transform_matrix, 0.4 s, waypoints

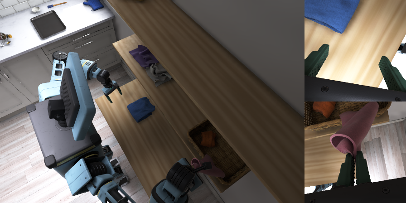R 377 -506 1377, 45 0 -90, 1 -100 0, 5. L 326 263 955, 10 -39 -92, -97 -26 0, 90. Base. Camera 158 -553 2236, 26 43 -87, 85 -53 -1
right matrix: 0.895 0.012 0.445 0.377 0.012 -1.000 0.002 -0.506 0.445 0.004 -0.895 1.377; gripper: 0.005
left matrix: 0.237 -0.966 0.104 0.326 -0.885 -0.259 -0.386 0.263 0.400 -0.001 -0.917 0.955; gripper: 0.090
base: 0.000 0.000 0.000

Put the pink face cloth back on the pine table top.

right matrix: 0.947 0.018 0.321 0.337 0.017 -1.000 0.008 -0.452 0.321 -0.002 -0.947 1.350; gripper: 0.004
left matrix: 0.238 -0.966 0.101 0.325 -0.885 -0.259 -0.386 0.263 0.399 0.003 -0.917 0.954
